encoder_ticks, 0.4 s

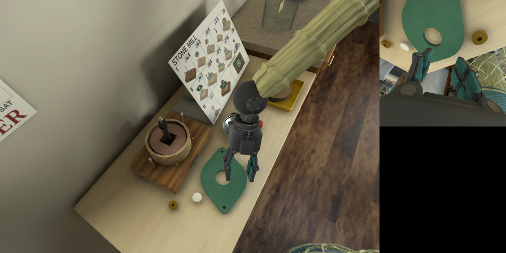R joints 132 34 37 118 -30 -42 91, 603 -59 75, -19 45 -87, -83 -54 -10, 55. Torso joints 576. Camera 526 183 675, 41 -41 -82, -80 -58 -12
3555,2433,2474,3390,1701,1575,3084,55,576

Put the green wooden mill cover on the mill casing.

3539,2439,2470,3400,1696,1592,3078,55,575
